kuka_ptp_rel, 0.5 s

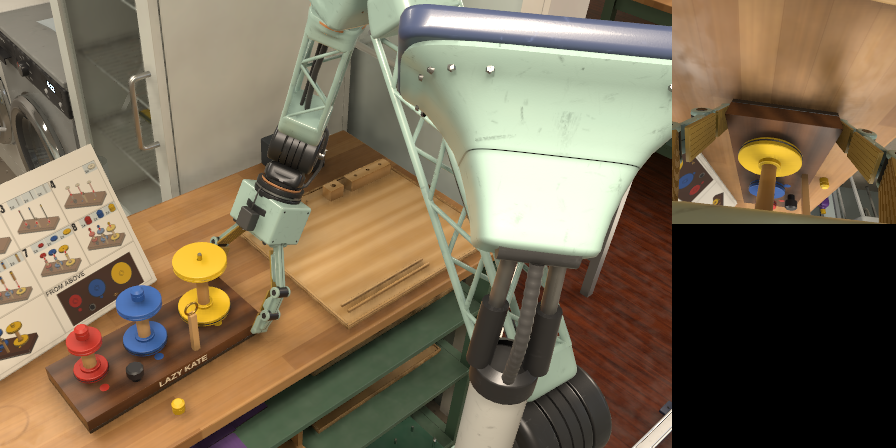R joints 6 34 124 49 38 37, 637 90 24, -3 46 -89, -100 -6 0, 150. Torso joints 22. Base. Camera -236 603 1012, 59 -52 -62, -64 -77 4

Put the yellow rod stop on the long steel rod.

PTP_REL {A1 1.38, A2 -0.91, A3 2.60, A4 2.30, A5 -1.46, A6 -1.26}
GRIP(139.7)
